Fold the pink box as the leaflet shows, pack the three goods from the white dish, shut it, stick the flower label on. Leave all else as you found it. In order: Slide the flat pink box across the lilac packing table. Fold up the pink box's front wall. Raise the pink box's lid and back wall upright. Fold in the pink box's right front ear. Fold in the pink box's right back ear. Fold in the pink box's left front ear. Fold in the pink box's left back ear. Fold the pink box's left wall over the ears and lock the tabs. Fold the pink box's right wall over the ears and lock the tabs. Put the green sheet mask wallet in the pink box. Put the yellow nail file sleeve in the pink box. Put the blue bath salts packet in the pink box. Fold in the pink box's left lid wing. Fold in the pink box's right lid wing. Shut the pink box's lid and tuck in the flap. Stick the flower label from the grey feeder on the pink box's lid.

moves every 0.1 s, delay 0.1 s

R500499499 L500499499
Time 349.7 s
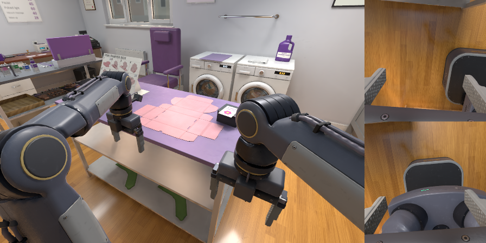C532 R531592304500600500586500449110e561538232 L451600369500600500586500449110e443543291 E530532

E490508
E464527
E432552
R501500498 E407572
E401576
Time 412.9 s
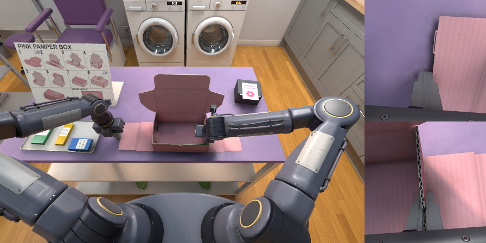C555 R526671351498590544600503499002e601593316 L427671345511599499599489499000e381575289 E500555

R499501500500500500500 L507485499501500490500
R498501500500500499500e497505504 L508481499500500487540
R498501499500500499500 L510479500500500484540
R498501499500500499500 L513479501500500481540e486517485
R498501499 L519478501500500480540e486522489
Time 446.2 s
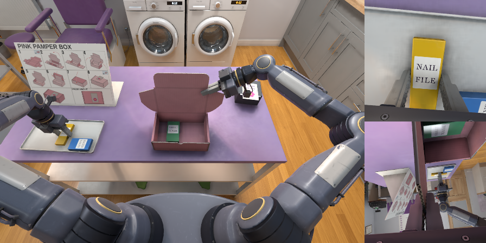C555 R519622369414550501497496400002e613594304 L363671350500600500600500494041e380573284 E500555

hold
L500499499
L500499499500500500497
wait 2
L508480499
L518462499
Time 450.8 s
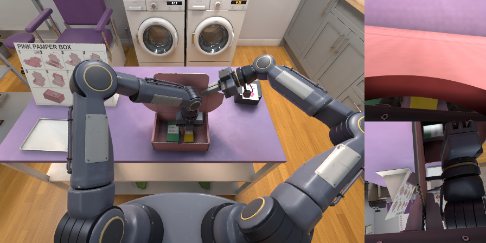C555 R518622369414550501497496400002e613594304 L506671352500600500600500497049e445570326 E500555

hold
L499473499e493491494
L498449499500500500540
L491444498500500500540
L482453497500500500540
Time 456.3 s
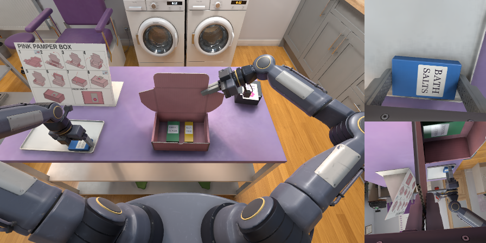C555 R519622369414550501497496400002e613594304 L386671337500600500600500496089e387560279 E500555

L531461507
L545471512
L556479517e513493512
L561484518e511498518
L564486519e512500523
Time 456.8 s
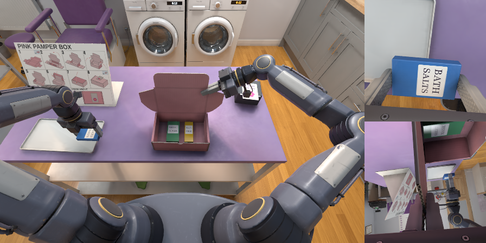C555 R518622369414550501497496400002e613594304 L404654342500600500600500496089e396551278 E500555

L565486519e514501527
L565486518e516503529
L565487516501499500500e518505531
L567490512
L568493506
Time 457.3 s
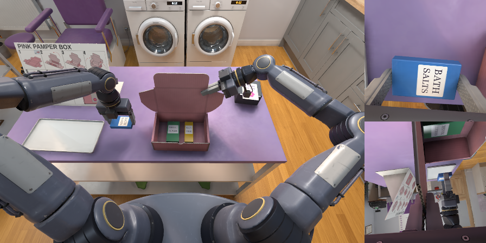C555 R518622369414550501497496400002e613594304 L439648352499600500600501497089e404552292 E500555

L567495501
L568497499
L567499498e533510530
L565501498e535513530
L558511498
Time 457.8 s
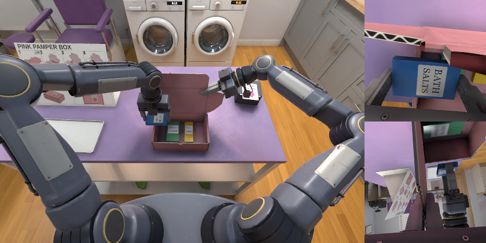C555 R518622369414550501497496400002e613594304 L476646353499600500600501497089e420555308 E500555

L545522498
L529535498500500499500
L513541499
L503538499
L500527499500500499510
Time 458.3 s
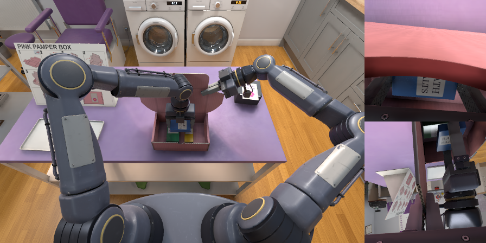C555 R518622369414550501497496400002e613594304 L497660352499600500600501497089e436564321 E500555

L500514499
hold
L499499499
hold
hold
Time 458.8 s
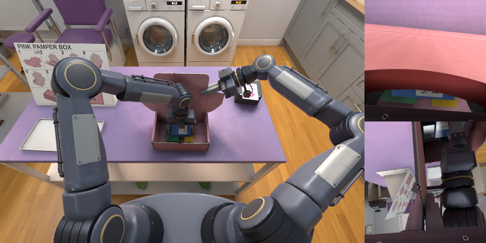C555 R518622369414550501497496400002e613594304 L498667352500600499600500497099e438567323 E500555

hold
hold
L498499499
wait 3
L499477499e494492494
L498455499500500500497e489483486
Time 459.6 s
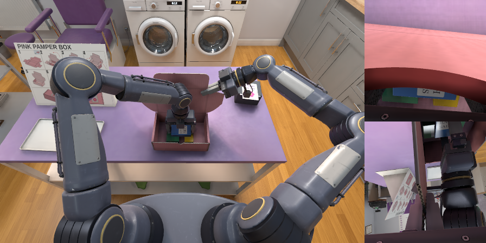C555 R518622369414550501497496400002e613594304 L497667352500600499600500497099e438567323 E500555

L492448498499498499500e484480481
L483458495496495497500e478484482
L469468493493489493500
L456479491490484490497
R499499498 L447486489487481488500
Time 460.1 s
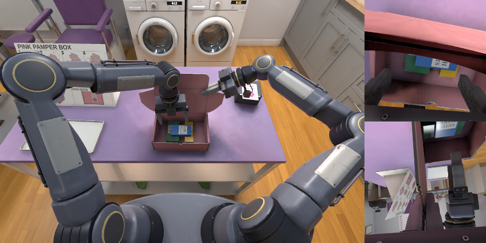C555 R518622369414550501497496400002e613594304 L488645350508599493599493509093e426557313 E500555

R499499497501500501500 L443488489486479487497
R499499496502500500500 L445490491485478486500e456504471
R499498496502500500500 L450490495485477485497e462509477
R499499497502500500500 L458490503484476485500e470513486
R500499497502500500500 L463490510483474484497
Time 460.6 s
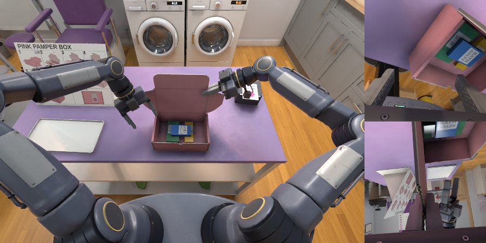C555 R518622368414550502496499400002e614594303 L460639347539589477583477551087e403557298 E500555

L468491515482474484500
L471491518482474484497
L476491523483474484500
L482491529484475485497
L492493539485477486500
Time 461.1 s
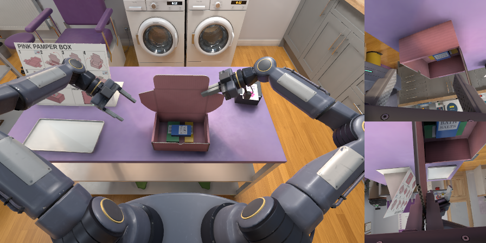C555 R519622368414550503496500400002e614594302 L444634358574564480540482590078e391567296 E500555

L503494547487480487497e499533525
L511495553488481488500e505534530
L514495552489483490497e510531530
L510497533494490494500e509519519
L505498512498496498497
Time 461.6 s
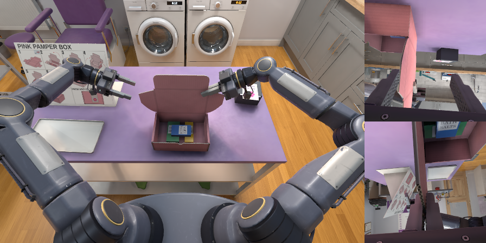C555 R519622368414550503497500400002e614594302 L447631384590543496505500600072e392583309 E500555

R500499498
L501499499501500500497
L501500499
L501499499501500500497
hold
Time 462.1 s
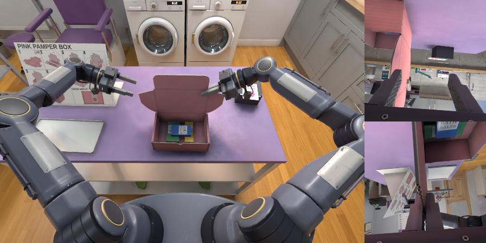C555 R518622368414550503496500400002e615594302 L448631385591542497503500600063e393585311 E500555

hold
R501499499
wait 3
L513505497
L525510493
L527510487
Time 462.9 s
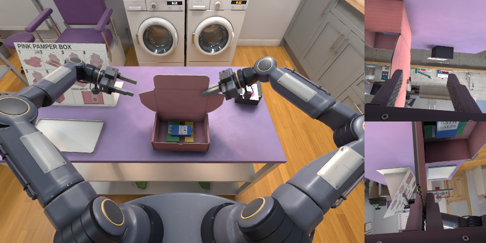C555 R519622368414550503496500400002e615594302 L450631385591542497503500600063e393584311 E500555

L520506481
L514502474
L513499470
L517496471
L522494475
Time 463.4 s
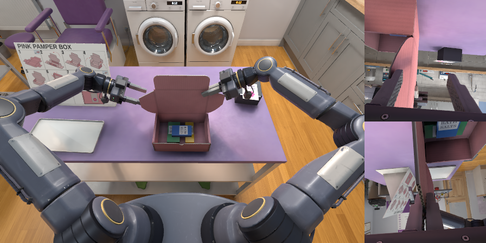C555 R519622367414551502497500400003e615594302 L460635374591542498503500600063e391578305 E500555

L527492481
L531490487499500500485e504493499
L533490493e507496505
L532492499500500500460
L527494506500500499460
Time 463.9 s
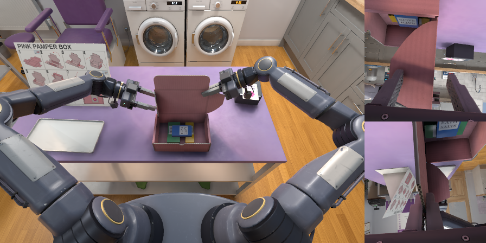C555 R519622368414550502497500400003e614594302 L474631365590543497503500600054e392572302 E500555

L521497509
L511498506500499500500
hold
L500499500
L499500500500500500485
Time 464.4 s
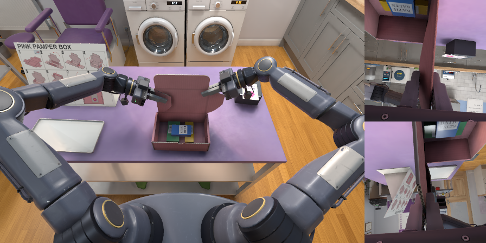C555 R519622368414550503496500400002e614594302 L483630368591542497503500600015e396572306 E500555

hold
hold
hold
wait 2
R500500499500500501521
hold
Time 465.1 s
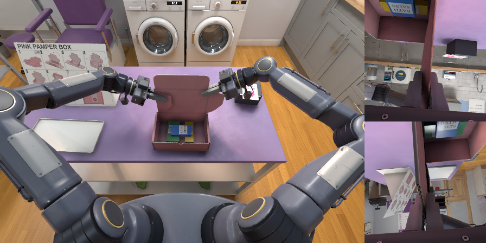C555 R519622368414550503497500400002e614594302 L483630368590542496504500600008e396573307 E500555

R500499499500500500500
hold
hold
hold
R510493499500500500538
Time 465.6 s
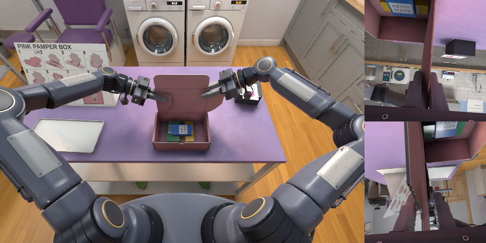C555 R519622368414550503497500400023e614594302 L483630368590543497503500600008e396573307 E500555

R528483499e508498488
R539481505500500501500e509502488
R538489516500500503500
R531500526500500505500
R525509531500500506500
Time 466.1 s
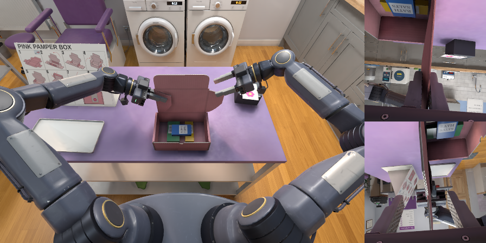C555 R533616371413548503496500400061e617595299 L483630368590543497503500600008e396573307 E500555

R517519526500500505500
R506528514e495525512
R498531502501500501500
R496531494
R494525485
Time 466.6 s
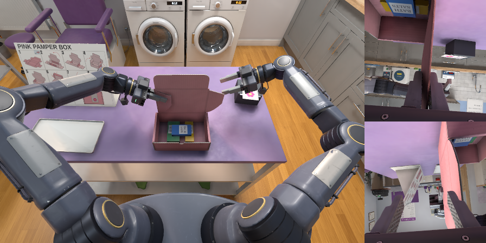C555 R540627381409542503497500400061e615607304 L483630368590543497503500600008e396573307 E500555

R491516475
R487505470
R482499468e510499485
R476495472
R470491479 L501499500500498500500
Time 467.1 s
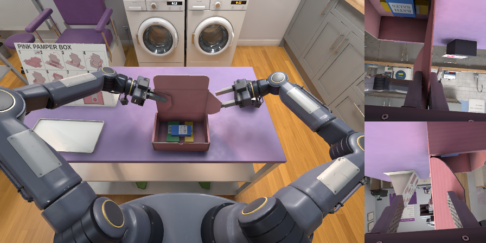C555 R535635370409542504496500400061e621609296 L483630368590542496505500600008e396573307 E500555

R467489488500500500487
R464490495
R466492502500500500460e486496520
R473495509500500500460e485501521
R482497510500500500465
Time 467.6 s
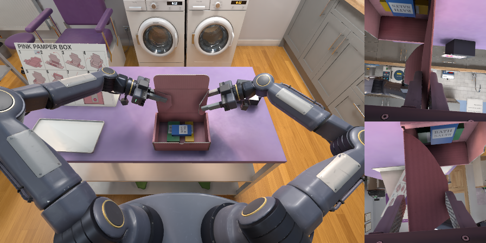C555 R517630364410542503497500400049e618604300 L483630368591542497503500600008e396573307 E500555

R492498505
hold
hold
R501499499500500500490
R500499499500500500493
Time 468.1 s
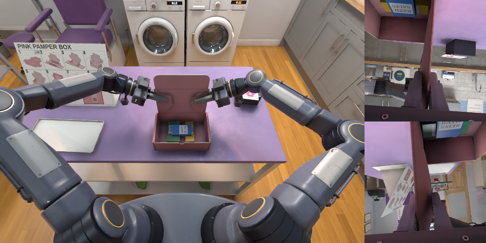C555 R513630367410542503497500400014e615604304 L483630368590543497504500600008e396572307 E500555

R500499499500500500494
R500500499500501500495
R500500499500501500495
R500499499500502500495
hold
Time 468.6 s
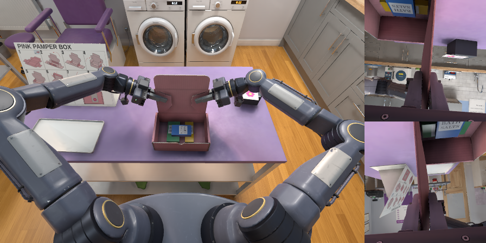C555 R513630367410543502498500400009e614604305 L483630368590543496505500600008e396573307 E500555

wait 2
L500499500500498500540
L500499500500498500540
L500499500500498500540
L500500500500498500540
L500500499500499500535
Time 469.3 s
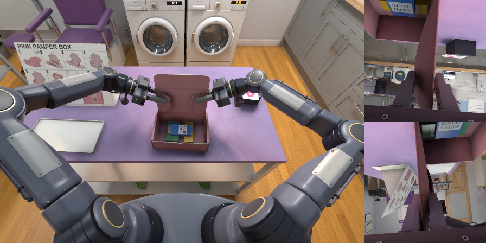C555 R513630367410543503496500400009e615604304 L483630368590543497504500600034e396573307 E500555

hold
hold
hold
L489494499
L469485500
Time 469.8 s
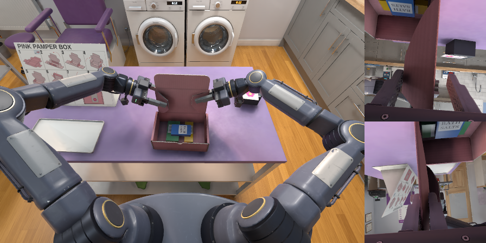C555 R513630367410543503496500400009e615604304 L483630368590542497503500600062e396573307 E500555

L457477502500500500496
L459474506
L474470514
L492467525
L508465529
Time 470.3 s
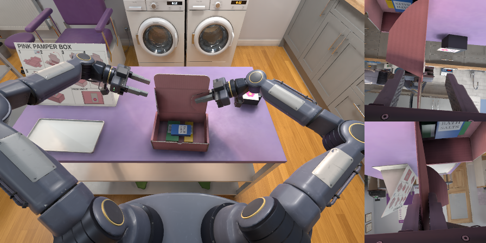C555 R513630367410543503496500400009e615604304 L466616373590543497503500600058e394569301 E500555

L521469525
L532476515e517501516
L542482504
L542489491
L532496479
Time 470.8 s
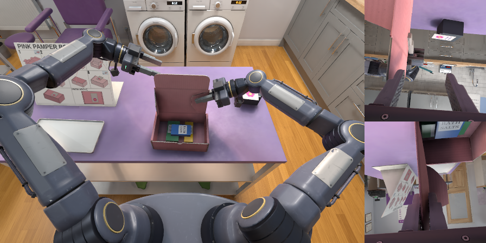C555 R513630367410542503496500400009e615604304 L481603382590543497504500600058e403568309 E500555

L518503472
L509512469
L505520470500500499497
R499499502 L503527474
L503530481500500500484
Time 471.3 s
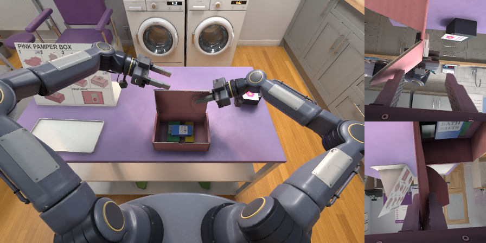C555 R513630367410543502499502400009e615604304 L488608369591542497503500600057e402562303 E500555

L503529488
L501524493e494511505
L498514497e495508503
hold
hold
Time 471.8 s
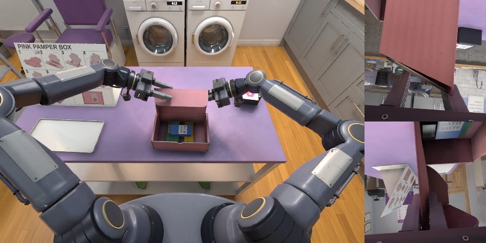C555 R513630367410542503497501400009e615604304 L489618364591541497503501600041e398566303 E500555

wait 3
R500500498504500500500 L498504496504500501500
R500500496509500500500 L498506493507500501500
R500501495513501500500 L498508490508500501500
R500501495515501500500 L498509490510500501500
R500502495517500500500e508511490 L498511490511500501500
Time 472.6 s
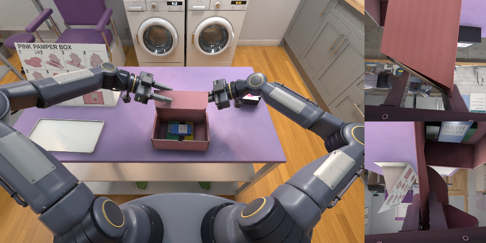C555 R513630366410542508497512401009e617605302 L489619362591541500503494600041e396565301 E500555

R499503494519500500500 L498513490512500501500
R499505494518500500500 L498514491512500501500
R500506494518500500500 L498515492512500501500
R500507495518500500500 L499516495512499501500
R500508495518500500500 L499517495512499501500
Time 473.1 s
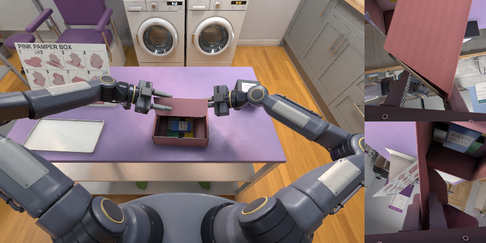C555 R513632363410538522498545411009e621610296 L489625357591540508503474596042e391568297 E500555

R499509493517500500500 L499517494512499501500
R499509490516500500500e505523488 L499517492511500501500
R499509489515500500500e504523488 L499516491510500500500
R499508490513499500500 L499515493509499500503
R499508490512499500500 L499515494509499500500
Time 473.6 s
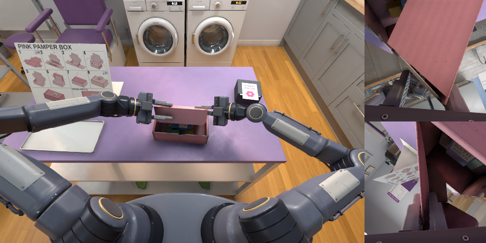C555 R513637360411530534497572430009e624620289 L489632353591537516503455589042e384576295 E500555

R499508490513499500500 L499515495509499501500
R499508491512499500500 L499515496508500501500
R499508492511498500500 L499513496507500500500
R498508493511498500500 L499513497507499500500
R498508493510498500500 L499512498507499500500
